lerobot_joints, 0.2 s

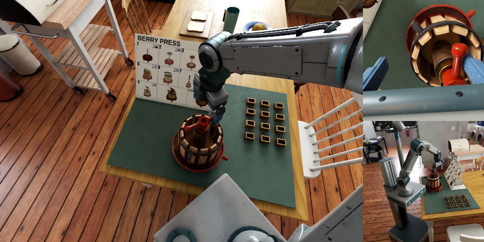R joints -20 26 60 112 -27 57 -78, 227 409 272, 1 1 -100, -17 -99 -1, 110. Torso joints 520. Base. Head 52 61. Camera -36 202 763, 30 38 -87, 79 -61 0
{"j1.pos": -20.1, "j2.pos": 25.6, "j3.pos": 59.6, "j4.pos": 111.6, "j5.pos": -26.6, "j6.pos": 57.2, "j7.pos": -78.2, "grip.pos": 100, "t1.pos": 519.6, "forward.pos": 0.0, "left.pos": 0.0, "turn_left.pos": 0.0, "pan.pos": 52.2, "tilt.pos": 60.9}

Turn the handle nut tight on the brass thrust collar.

{"j1.pos": -27.9, "j2.pos": 30.1, "j3.pos": 54.2, "j4.pos": 103.7, "j5.pos": -28.3, "j6.pos": 60.4, "j7.pos": -68.9, "grip.pos": 100, "t1.pos": 519.6, "forward.pos": 0.0, "left.pos": 0.0, "turn_left.pos": 0.0, "pan.pos": 52.2, "tilt.pos": 60.8}
